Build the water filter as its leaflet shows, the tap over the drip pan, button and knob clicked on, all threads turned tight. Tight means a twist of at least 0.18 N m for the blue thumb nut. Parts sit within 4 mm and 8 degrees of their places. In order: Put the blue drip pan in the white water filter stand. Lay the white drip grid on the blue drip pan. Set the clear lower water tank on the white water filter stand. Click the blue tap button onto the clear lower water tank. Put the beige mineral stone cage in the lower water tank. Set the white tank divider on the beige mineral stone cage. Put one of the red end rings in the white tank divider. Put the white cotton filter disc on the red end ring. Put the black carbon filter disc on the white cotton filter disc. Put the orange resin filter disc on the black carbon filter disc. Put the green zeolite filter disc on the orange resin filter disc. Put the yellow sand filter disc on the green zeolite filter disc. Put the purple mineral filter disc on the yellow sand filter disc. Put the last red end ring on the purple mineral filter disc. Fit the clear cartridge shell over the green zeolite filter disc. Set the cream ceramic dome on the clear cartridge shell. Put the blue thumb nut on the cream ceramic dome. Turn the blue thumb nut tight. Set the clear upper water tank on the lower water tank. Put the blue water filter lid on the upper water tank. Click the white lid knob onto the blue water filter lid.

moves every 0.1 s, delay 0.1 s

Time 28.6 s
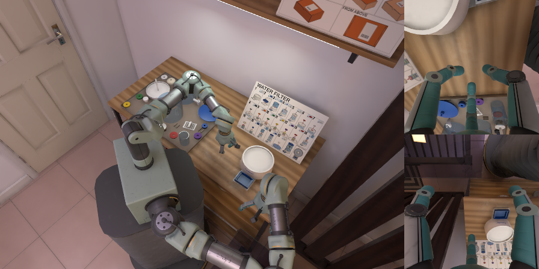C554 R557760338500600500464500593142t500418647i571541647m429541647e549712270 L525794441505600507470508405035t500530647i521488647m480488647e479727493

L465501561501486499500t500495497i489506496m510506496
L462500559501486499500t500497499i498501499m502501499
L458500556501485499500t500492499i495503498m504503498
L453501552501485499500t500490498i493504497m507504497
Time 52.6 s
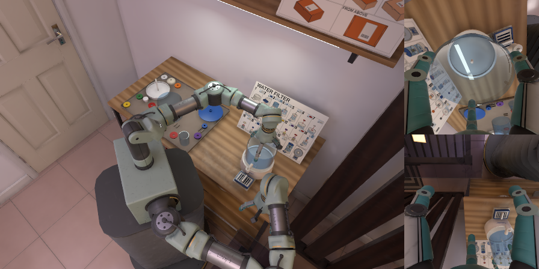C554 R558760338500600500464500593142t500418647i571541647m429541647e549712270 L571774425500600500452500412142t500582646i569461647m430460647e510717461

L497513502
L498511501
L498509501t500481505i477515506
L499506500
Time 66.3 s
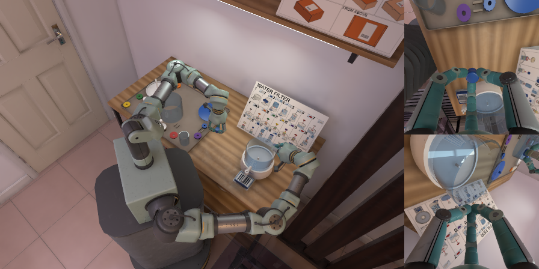C554 R586769420472564571476424560000t500491647i506503647m494503647e559742323 L518776451499600500525500597019t500519646i514492646m485491646e467719499

L541497439500479500500
L541498438500480500500
L541498439500480500500
L541497439500480499500i476516483m523515483
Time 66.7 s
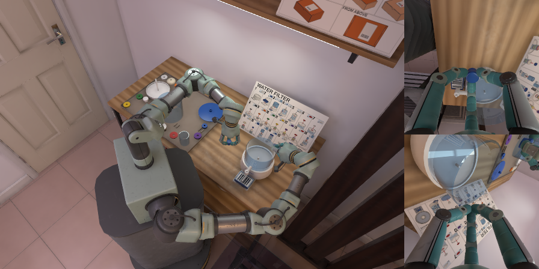C554 R586769420472564571476424560000t500491647i506503647m494503647e559742323 L532775432499600501501499600019t500519646i514492646m485491646e489720486

L541499440500480499500
L539503441500480499500
L532512451499484499500
L522520465499489499500
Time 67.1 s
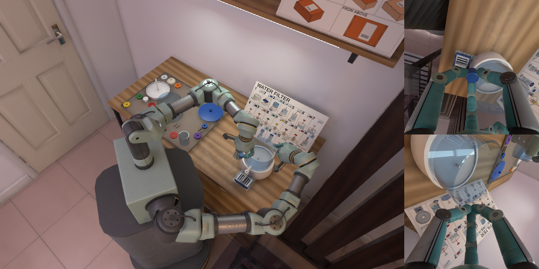C554 R586768420472564571476424560000t500491647i506503647m494503647e559742323 L546775412499600501478499598019t500519646i514492646m486491646e506722468

L512519482499494499500
L504512493
hold
hold
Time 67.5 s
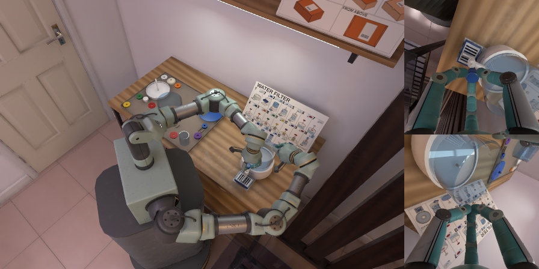C554 R586769419472564571476423560000t500491647i506503647m494503647e559742323 L553781403499600500468500595019t500519646i514492646m486491646e511727459

Ri496497496m504497496 L499499500
hold
Ri496497497m504497497
hold
R498498501 L498499500
L498499501
Li476515483m522515484
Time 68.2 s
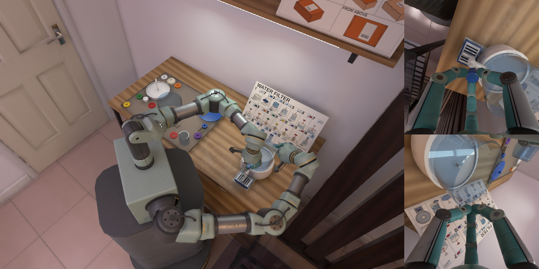C554 R586769420472564571476423560000t500492646i507503647m493503647e559742323 L553782403500600500468500595019t500519646i514492646m486491646e511727459

hold
hold
R498507500 L498507499
R498516500 L498515499
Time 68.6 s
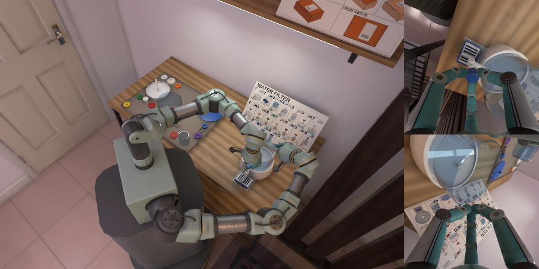C554 R586768420472564571476423560000t500492646i507503647m493503647e559742323 L553782403500600500468500595019t500519646i514492646m485492646e511727459

R498520500 L498519499
R498516500 L499517499
R498511500 L499513500
R498508500 L498511500
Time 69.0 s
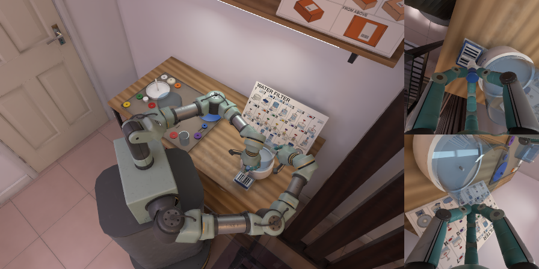C554 R586774420471564571476423560000t500492646i507503647m493503647e558745324 L553787403500600500468500595019t500519646i514492646m485492646e511731459

R498505500m505496497 L499507500
L499503500
R498502500t500510495i487492491m513491491
Rt500517489i478487482m522486482
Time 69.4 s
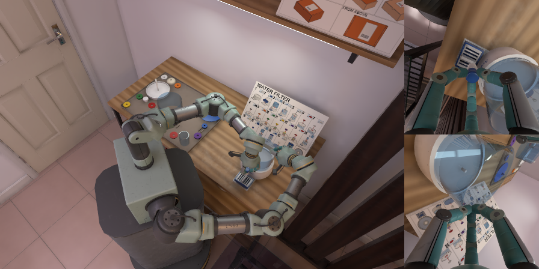C554 R586776420472564571476423560000t500493646i507503647m493503647e558746324 L552790402500600500468500595019t500519646i514492646m485492646e511733459

Rt500520487i474485478m526484478
Rt500513492i482488486m519488486
Rt500506496i490493493m511493493 L499501500
Rt500500499i498498498m503498498 L499504500
R498501500t500499499m502498498 L499507500
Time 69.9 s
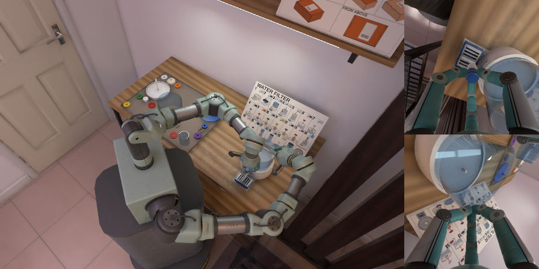C554 R586776420472564571476423560000t500494645i506503646m494503646e558746324 L552790402500600500468500595019t500519646i514492646m485492646e511733459

R499502500i497498498 L499510500
R499503500t500507496i488493492m512492492 L499511501
Rt500514491i479488483m521487483 L499510501
Rt500517489i476486479m524485479 Li475514483m524514484
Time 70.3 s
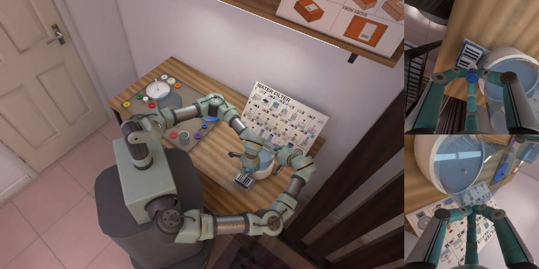C554 R585776420472564571476423560000t500494644i506504646m494504646e558746324 L552791402500600500468500595019t500519645i514492646m485492645e511734459

Rt500513491i479488483m521487483
Rt500506496i487492491m513492491 L499507502
R500501500t500493503i504502502m496502502 L499503502
L499499502
Rt500493503i504502502 L499496501
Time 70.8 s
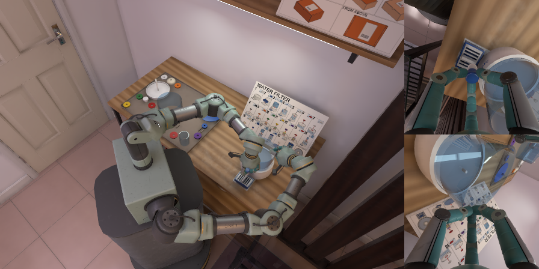C554 R586776420472564571476423560000t500494643i506505645m494504645e558746324 L552791402500600500468500595019t500518645i514492646m485491645e511734459

Rm498501501 L499495500
R498500499t500495503i501500501m500500501
Rt500494503i501500500m499500500
Rt500499499i492495494m508495494
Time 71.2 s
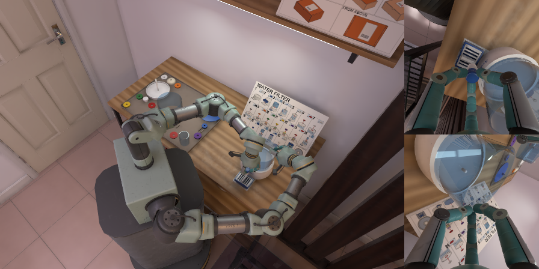C554 R586776420472564571476423560003t500493643i509506647m490506647e558746324 L553790402500600500468500595019t500518645i514492646m485491646e511733459

Rt500507495i482489486m518489486
Rt500513491i476486480m524486480
Rt500510494i482489486m518490486
Rt500503498i490494494m510495493
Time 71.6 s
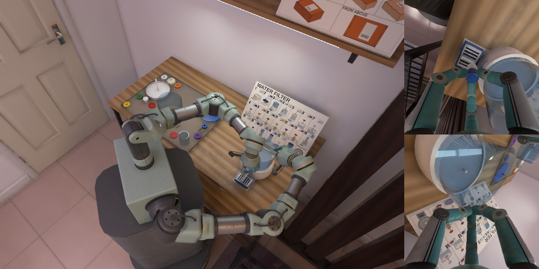C554 R586776420472564571476424560000t500494642i505504643m494503644e558746324 L553790402500600500468500595019t500518645i514492646m485491646e511733459

Rt500496502i498499500m502499499
Rt500494503i501501501m499501501
hold
Rt500499500i494497496m506497496
Rt500507495i484491488m516491488
Rt500513492i478487482m522488482
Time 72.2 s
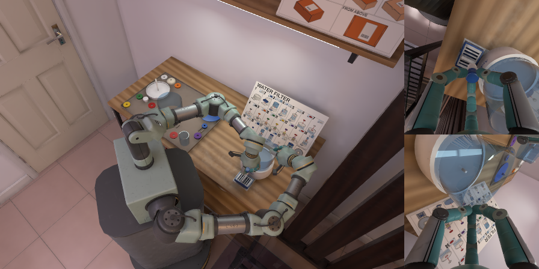C554 R586776420472564571476423560000t500493643i507505645m493505645e558746323 L553790402500600500468500595019t500518645i514492646m485491646e511733459

R498500500t500510494i482489486m519490486 L499500500
Rt500503498i490494493m511494493 L499502500
Rt500497502i498499499m502498499
Rt500493503i502501501m498501501
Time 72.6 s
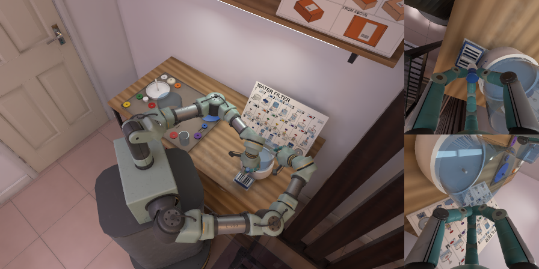C554 R586776420472564571476424560000t500494641i505504643m494504643e558746324 L553790402500600500468500595019t500518645i514492646m485491646e511733459

Ri502501501m498501501
Rt500497501i498499499m502499499
Rt500505497i488493491m512492491
Rt500512492i480488483m521488483
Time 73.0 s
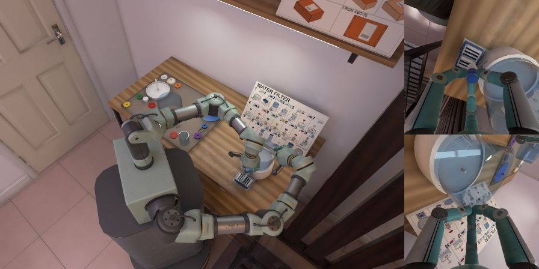C554 R586776420472564571476423560000t500492642i507505644m492504644e558746324 L553790402500600500468500595019t500518645i514492646m485491646e511733459

Ri480488484
Rt500505497i488492491m513493491
Rt500499501i496497498m505497497
Rt500495502i500500501m501500500 Lt500485493i480511488m519512488
Rt500490504i505503502m495503502 Lt500495498i493504497m507504497
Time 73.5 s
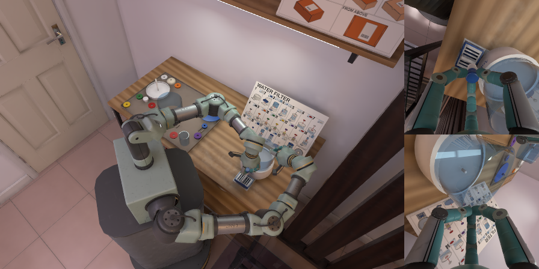C554 R586776420472564571476423560000t500493641i506504643m494503643e558746324 L553790402500600500468500595019t500518645i514492646m485491646e511733459

Rt500482504i515509503m486509503 Lt500501500i501500500m499500500
Rt500476504i520512503m480512503 Lt500502500i502499500m498499500
Rt500476505 Lt500503500i502498500m497499500
Rt500477506i510505501m490506501 L499500500t500503500i502498500m498499500
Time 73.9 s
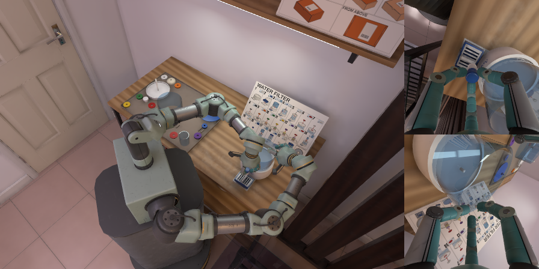C554 R585775420472564571476423559025t500486640i520512646m479512646e558746324 L552790403500600500468500595023t500521646i516491646m483490646e511733459

Rt500477507i503501500m497502500 Lm498499500
Rt500476508 Lt500499500
R499505498t500475508m501499500 L499496500
R498493497t500474508i499499500 L499484500
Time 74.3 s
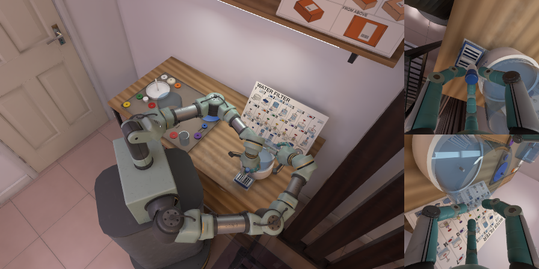C554 R586774420472564571476423559037t500482642i526515647m474515647e558745324 L552791402500600500468500595028t500522646i518489646m481489646e511733459

R497480493t500473508m501499500 L498470502t500500499i502499500m499499500
R491468481t500473507 L491458512t500501500
R484463466t500481503m501500500 L482454524501499500500i503499500
R476465451t500493501i499499500m501499500 L471463539t500502501m499500500
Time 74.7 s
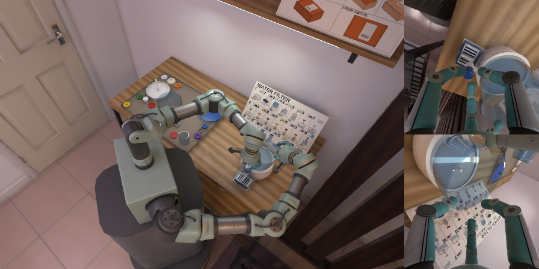C554 R585768417472565571476424560051t500457650i525515647m474515647e559743322 L551782404500600500468500595029t500522645i519488646m480488646e511728460

R471472443t500509499 L463476548t500502501i502499500m498500500
R469480440t500517497 L459489555500499500500t500502501
R469484439t500516497m501500500 L458497557500498501500
R469485439t500510497 L459501558t500501500
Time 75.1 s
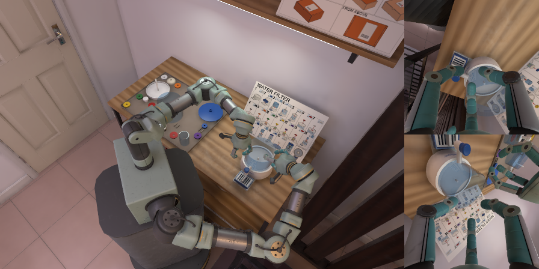C554 R576759399472564571476424560045t500465649i525514647m475514647e559742302 L540774420500600501467500594033t500524646i521488646m479488646e501722474

R469485438e482503442 L459503557500498501500t500501500
R469484438e479501443 L459503557
R469484438 L458503557500498500500
R469484438 L458503557
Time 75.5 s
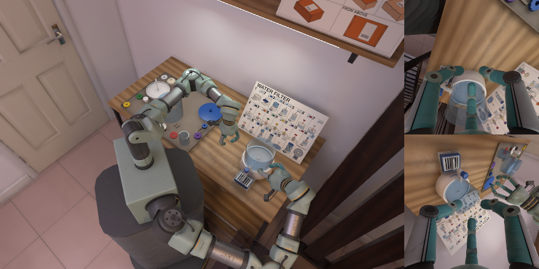C554 R566755378472564571476424560040t500472647i524514647m476514647e553743281 L526775439500600500465500594034t500525646i522487646m478488646e483723490

R469485438 L458503557
R470485438 L459503557500499500500
R470485438 L459503557
R470485439 L459502557500498501500
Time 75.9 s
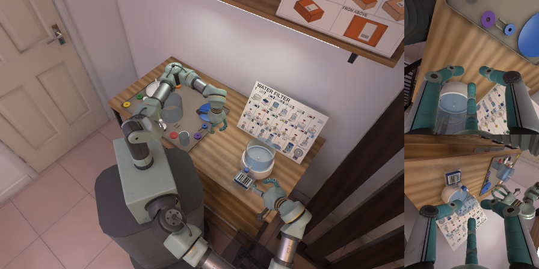C554 R557750358472564571476424560040t500472647i524514647m476514647e543740262 L513776458500600500464500593034t500525646i522487646m478488646e461723501

R471485441 L458502556
R475487449 L457502555501498500500
R480490460 L455503553501498500500
R487494476 L450503548
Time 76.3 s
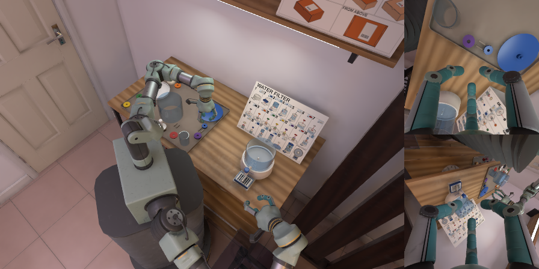C554 R548746339472564571476423560040t500472647i524514647m476514647e528733244 L499777476500600500462500593034t500525646i522487646m478488646e438723506

L444504541500498500500
R498498497 L438503530
L434503520500498500500
L432502508
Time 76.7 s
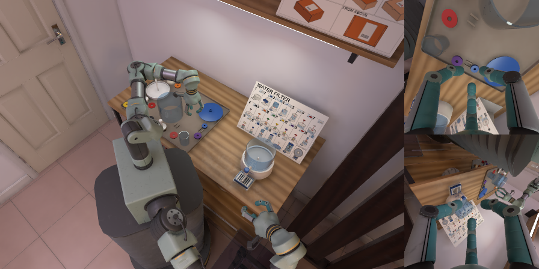C554 R546745335472564571476423560040t500472647i524514647m476514647e523730239 L480779490500600500460500592034t500525646i522487646m478488646e414723505

L430502500501498501500
Re501501501 L430502494e431499469
L430503492e431500464
L432506492500499500500e432502458
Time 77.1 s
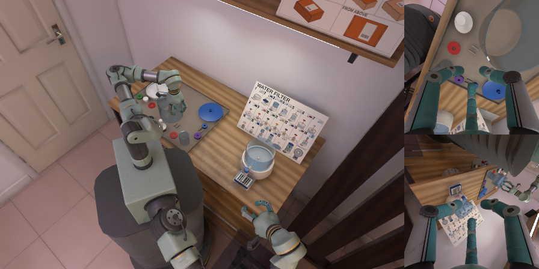C554 R546744335472564571476423560040t500472647i524514647m476514647e523730240 L457780490500600501459499591034t500525646i522487646m478488646e390722497

L435510492500498500500
L448517494
L464520495
L482516497
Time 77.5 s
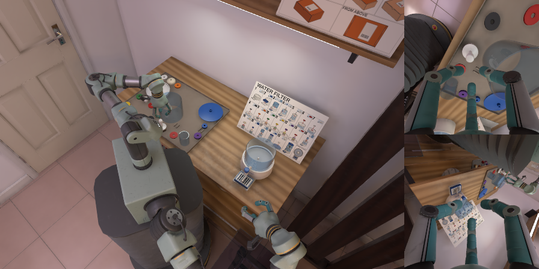C554 R546744335472564571476423560040t500472647i524514647m476514647e523730240 L437784488500600501457500590034t500525646i522487646m478488646e369722482

L493509499
hold
L499500500
hold
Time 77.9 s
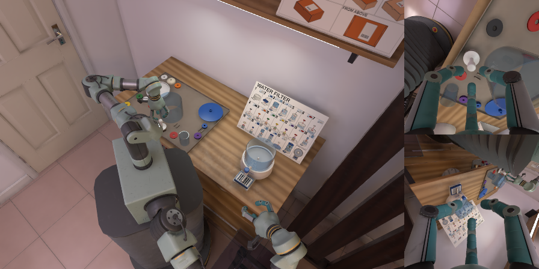C554 R546745335472564571476424560040t500472647i524514647m476514647e523730240 L435787487500600500457500590034t500525646i522487646m478488646e365722479

hold
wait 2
R499500499
hold
hold
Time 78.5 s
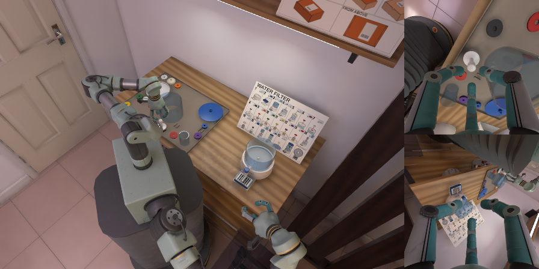C554 R546745335472564571476424560040t500472647i524514647m476514647e523730240 L434787487500600500457499590034t500525646i522487646m478488646e365722479

R499499499
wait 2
L500510500
L500521499
L500526499
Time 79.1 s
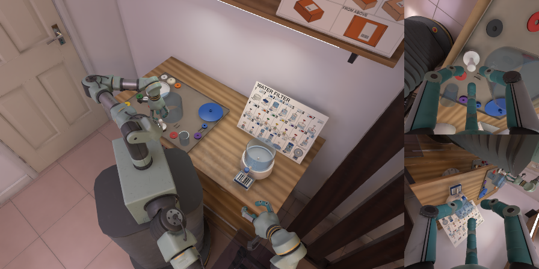C554 R546745334472564571476423560040t500472647i524514647m476514647e523730240 L434788487500600500457499590034t500525646i522487646m478488646e365722479

L500524499
L500518500
R499499499 L499514500
L499508499
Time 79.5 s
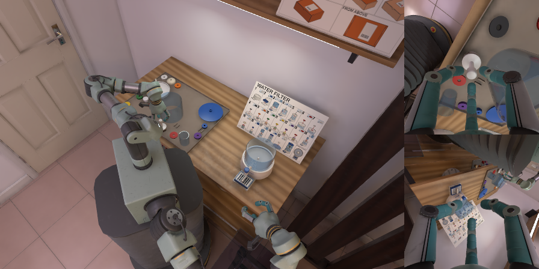C554 R546745334472564571476424560040t500472647i524514647m476514647e523730240 L435796487500600500457499590034t500525646i522487646m478488646e366724480

hold
hold
hold
Lt500496500i497502500m503501500
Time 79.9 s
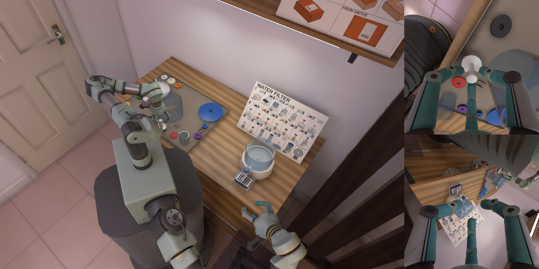C554 R546745334472564571476423560040t500472647i524514647m476514647e523730240 L435799487500600500457499590034t500525646i522487646m478488646e367724480

Li496502500m503502500
L499499500t500496500i496502500m503502500
Lt500496500i496502500m504502500
Lt500496500i496503500
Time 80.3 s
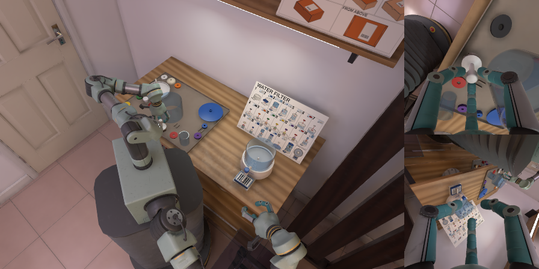C554 R546745334472564571476424560040t500472647i524514647m476514647e523730240 L435799487500600500457499590026t500521646i518489647m481489646e367724480

Lt500496500i496503500m504502500
Lt500496500i496503500m504502500
Lt500501500i499500500
Lt500499500i498501499m501501500
Lt500493497i490506495m508505496
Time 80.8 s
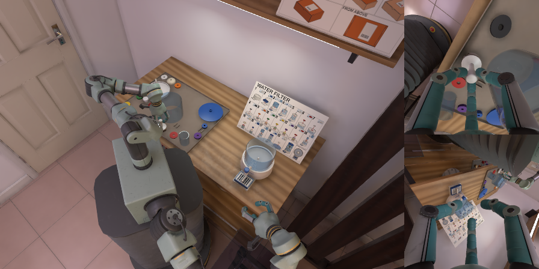C554 R546745334472564571476424560040t500472647i524514647m476514647e523730240 L435799487500600500457499590020t500518647i515491647m485491647e367724480

Lt500486494i484510491m514508492
Lt500488494i485509491
L499496500i486508492
L499482500e498500498
L500465500e496497497
L501446500
